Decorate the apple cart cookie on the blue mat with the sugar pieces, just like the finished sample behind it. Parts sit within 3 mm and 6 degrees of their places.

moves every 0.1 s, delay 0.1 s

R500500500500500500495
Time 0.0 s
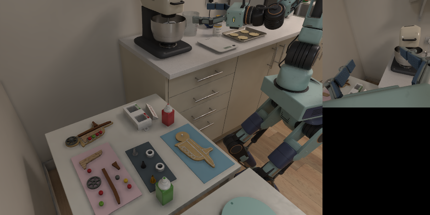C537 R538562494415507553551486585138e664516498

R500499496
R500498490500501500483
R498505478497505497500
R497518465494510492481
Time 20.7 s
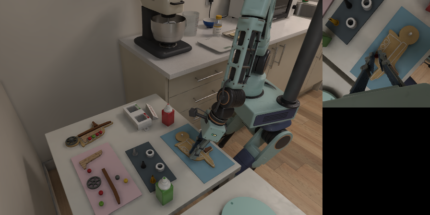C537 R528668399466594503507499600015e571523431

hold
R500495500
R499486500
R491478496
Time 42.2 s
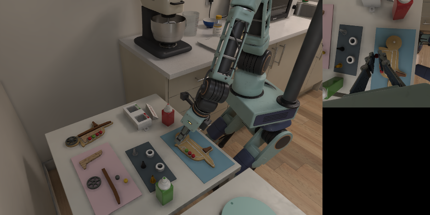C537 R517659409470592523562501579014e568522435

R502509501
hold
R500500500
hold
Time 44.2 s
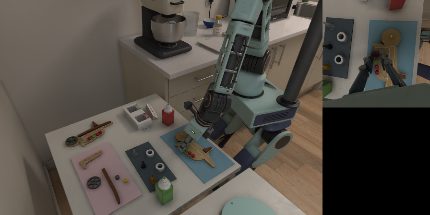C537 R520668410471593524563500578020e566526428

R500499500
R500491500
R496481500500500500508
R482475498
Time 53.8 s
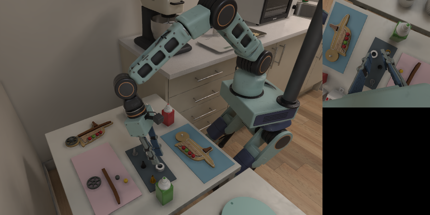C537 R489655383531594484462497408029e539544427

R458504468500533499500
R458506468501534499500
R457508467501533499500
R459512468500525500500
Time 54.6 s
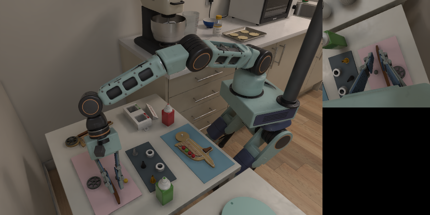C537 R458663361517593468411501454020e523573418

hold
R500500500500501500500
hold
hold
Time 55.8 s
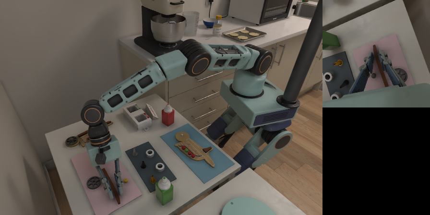C537 R457670360516593468411500455020e522577418

R500500500500500500488
hold
hold
hold
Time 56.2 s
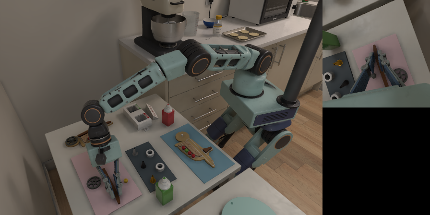C537 R457670360516593468411500455011e522577418

hold
hold
R500492500
R502483502
R509475512
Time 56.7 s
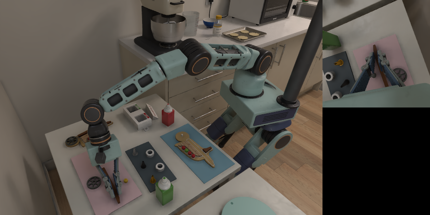C537 R457668360516593468411500455011e523577418

R518472524501500499500
R529474535501499498500
R537481540502499497500
R543487540502499497500
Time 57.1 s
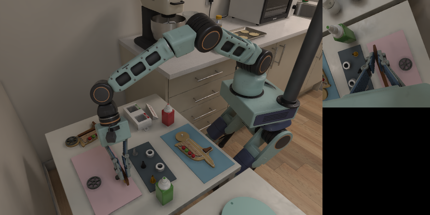C537 R467657372517593468411501455011e529559421

R546491537503499496500e528461513
R550494535503499496500e529466512
R552496531503499496500
R555497527503500496500
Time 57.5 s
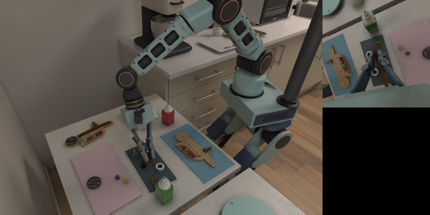C537 R488653387521593471411505455011e542540428

R555498524502500496500
R556501519502499496500
R558504515503499496500
R559507511503499497500
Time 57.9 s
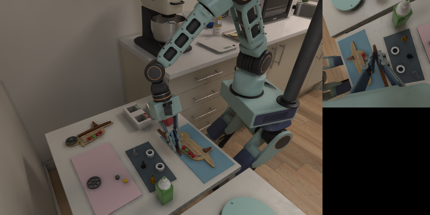C537 R512653396525593473411511455011e555528435

R558510507502499497500
R552515503
R543520499501500498500
R525519499
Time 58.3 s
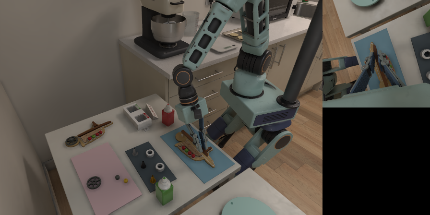C537 R536658398528593475412514454011e564522438

R509515499
R502509500
R500503500
hold
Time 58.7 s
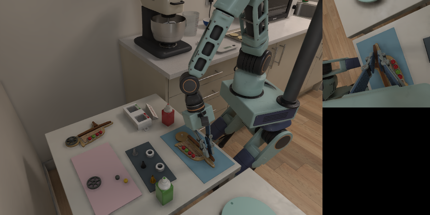C537 R541664398529593476412516454011e563524436

hold
hold
R500504500
R500508500
R500510500
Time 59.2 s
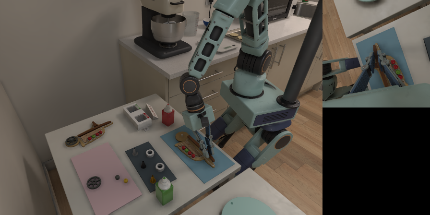C537 R541665398529593476412515454011e562524435

R499508500
R500506500500499501500
R500504499
hold
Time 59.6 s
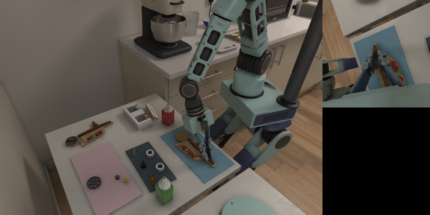C537 R541668398529593476413515454011e560526434

hold
R500501500
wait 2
R499500500
hold
R498500501
R497500501500500500510
R498500500500500500505
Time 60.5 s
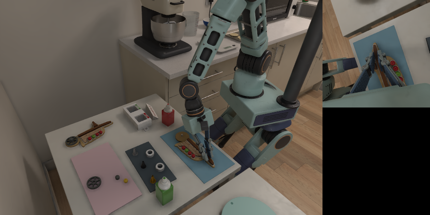C537 R540668398528593476413515454011e559526433

hold
hold
R500498500
R500490500
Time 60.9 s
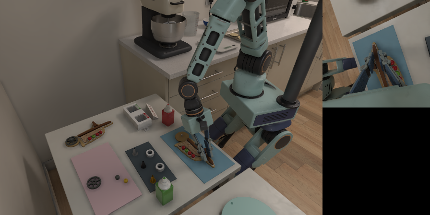C537 R540668398528593476413515454016e559526433

R497481499500501500504
R482475496500502500500
R464474491500505501508
R450481487501510502500e496504494
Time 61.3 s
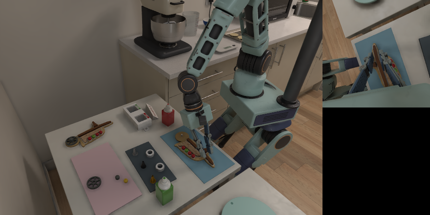C537 R537661397528593475412514455020e563524436

R443487485501515503508
R440493483500519503500
R438495484500521504508
R437498483500521504500
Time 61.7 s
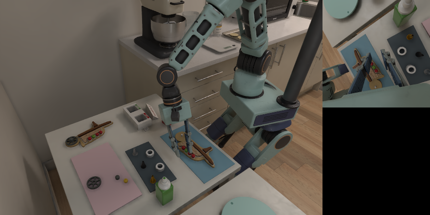C537 R513654391519594472404512475034e559527433

R438499483499521505508
R438501483499521505500
R437502483499521505508
R437504482499521504500
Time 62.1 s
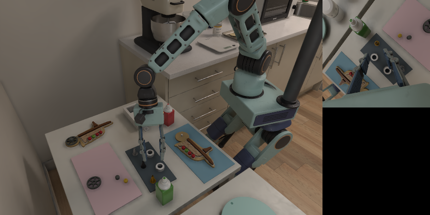C537 R485654385504595468400506505047e550535427

R438505483499521504507
R438507483498521504500
R439509483498519504500
R442512484498515504500
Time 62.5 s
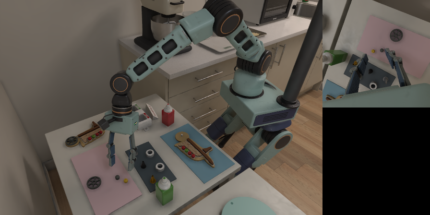C537 R458656378491594468407503536060e540548419

R449515486499510503500
R467516491499505502500
R484515495
R494509498
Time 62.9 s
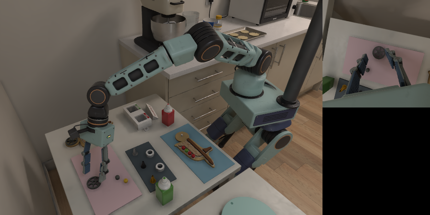C537 R438662373483594470413501550060e529565416

hold
hold
hold
R500506500
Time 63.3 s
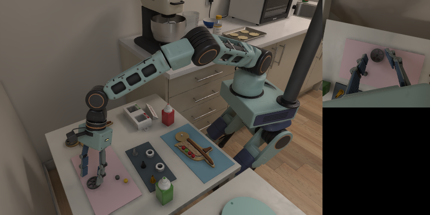C537 R436664372482593469413500550060e528567416

R500510500
R500512501
R500510500
R500507500
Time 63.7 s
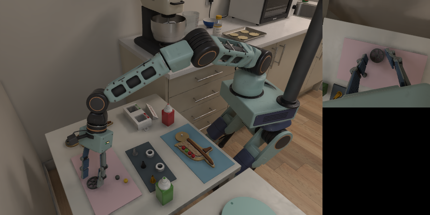C537 R436667372482593469413500550060e527569416

R500504500
hold
R500501500
R500501500500500500486
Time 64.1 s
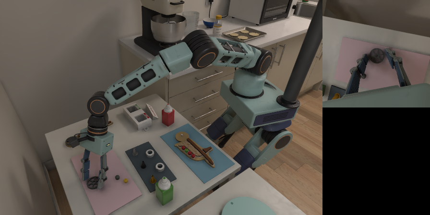C537 R436670372482593469413500550060e527570416

hold
hold
hold
hold
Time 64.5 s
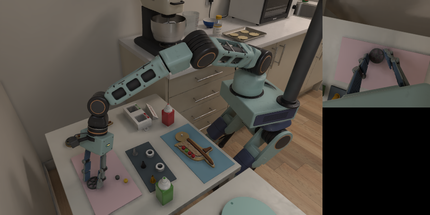C537 R436670372482593469413500550050e527570416

hold
R500491500e504496498
R502481502e507488500
R514473510500498500500e514472503
R527472520500494500500
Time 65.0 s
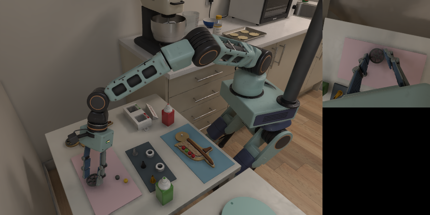C537 R437665373482593469413500550050e528568416

R539475529500488500500
R546483534500483499500
R551488537501479498500
R551491538501477499500
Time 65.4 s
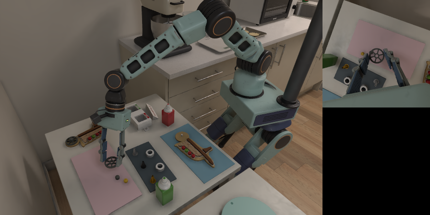C537 R455655386487593465405499532050e538548422

R551495537501477499500
R550497537501477498500
R551498538501476498500
R551499538501476499500
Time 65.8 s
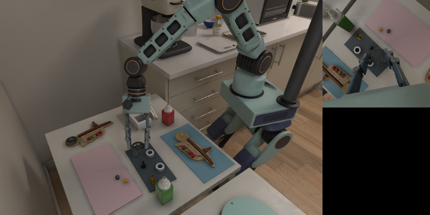C537 R477653401500593464400499499050e545534435

R551501537500476499500
R551504537501476499500
R550507537501477499500
R550509536501479499500e512491512
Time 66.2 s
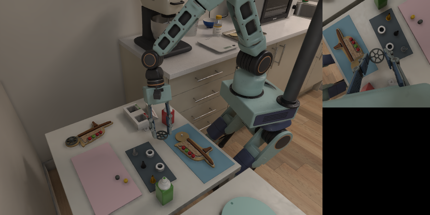C537 R499653417511593466406499465050e552526445

R545515533501484499500
R537520526501490499500
R523521517501495499500
R510518508500498499500
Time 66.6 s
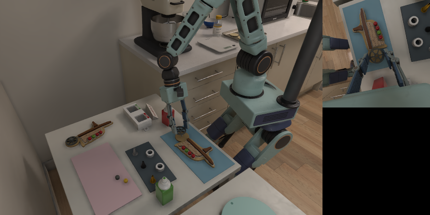C537 R518660429518594470416499446050e556523450

R502511502
hold
hold
hold
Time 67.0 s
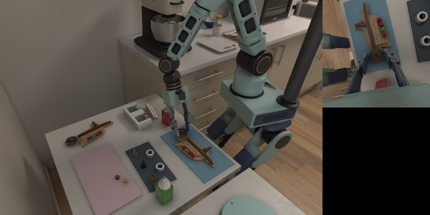C537 R519664430520593470416500446050e553524449

R500502500
R499505500
R499506500
R499506499
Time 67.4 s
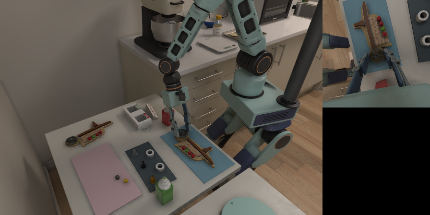C537 R519665430520593470416500446050e552525449

hold
R500501500
hold
hold
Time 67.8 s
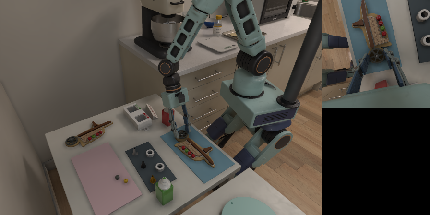C537 R519667430519593470416500446050e550526449

R500503500
R500505500
R500504500
R500503500500500500510
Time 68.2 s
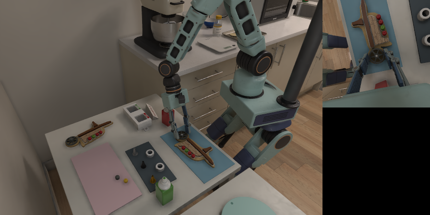C537 R519668430520593470416500446050e550526448

R500501500500500500505
hold
hold
R500499500
R500492500
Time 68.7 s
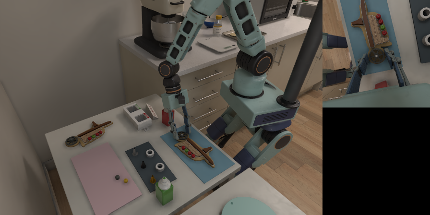C537 R519668430520593470416500446055e549527448

R498483499500500500495
R489475491501503500500
R478471480501506500493
R468476471500513500500
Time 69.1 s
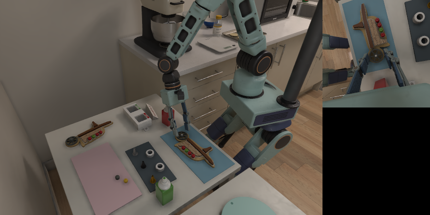C537 R517662428519593470415500447050e554524449

R460483465500520500493
R456490461500524500500
R454493459500525501493
R455496460500525501500
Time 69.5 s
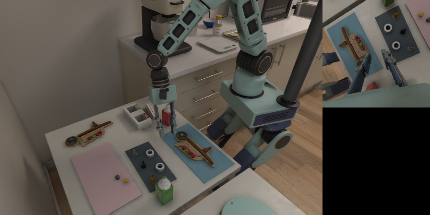C537 R500653414511594467404501471037e554525444

R455498460500526501493
R456501460500526501500
R455503460500526501500
R454507459500525501500e490526466
